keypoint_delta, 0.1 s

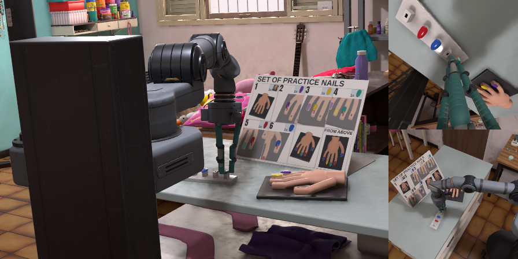R 56 533 1760, -6 99 -14, 46 15 88, 24. Base. Camera 577, -1 23 97, 100 7 0

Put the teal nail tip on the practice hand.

R500500500505501509495498491
